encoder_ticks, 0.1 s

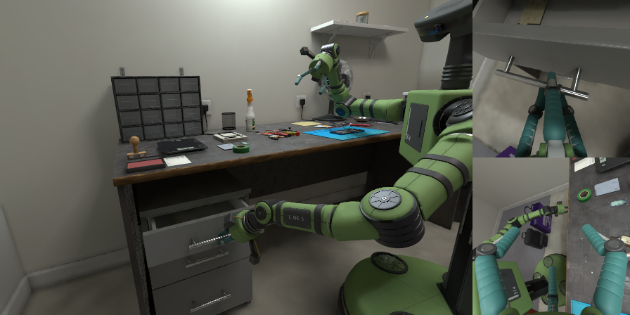R joints 85 44 -29 103 -71 90 -2, 451 -112 507, 27 79 -55, 94 -34 -3, 102. L joints 50 43 -66 72 49 -28 30, 677 258 19, 72 -21 -66, -16 -98 13, 19. Torso joints 429. Camera 385 865 483, 35 -90 -27, -94 -35 -3
3009,2552,1717,3226,1243,3070,2028,102,2613,2537,1293,2865,2601,1725,2395,19,429

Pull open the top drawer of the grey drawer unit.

3010,2553,1717,3227,1243,3070,2029,102,2548,2684,1298,2994,2621,1766,2405,0,429
